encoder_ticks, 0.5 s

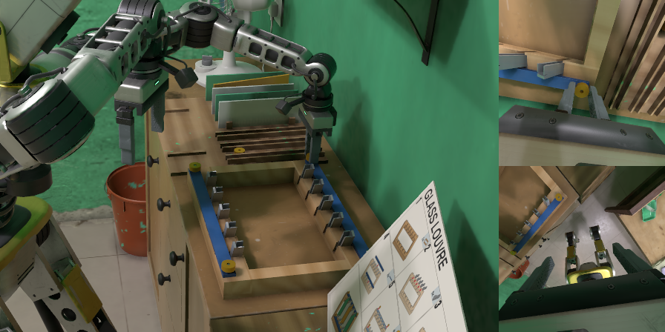R joints 125 21 -83 111 128 -95 94, 278 -25 326, 0 0 -100, 0 -100 0, 110. L joints 98 66 -111 72 -83 77 -147, 468 489 72, 0 0 -100, -48 88 0, 25. Torso joints 377. Base. Camera 742 -1078 941, -22 84 -50, 96 29 5
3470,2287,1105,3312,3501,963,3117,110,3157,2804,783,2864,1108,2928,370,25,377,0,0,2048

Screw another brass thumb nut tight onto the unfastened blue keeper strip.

3470,2287,1105,3312,3501,964,3117,110,3160,2797,772,2851,1120,2925,968,40,377,0,0,2048
